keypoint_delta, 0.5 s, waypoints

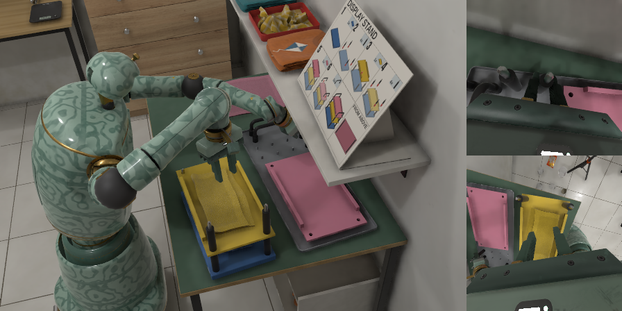R -80 894 918, 6 100 -7, -76 0 -65, 36. L 199 1170 1386, 71 68 17, 22 1 -97, 21. Base. Camera 1237, -5 67 74, 100 7 0

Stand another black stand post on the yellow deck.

R500500500 L498494500497499520505499481 B500500500
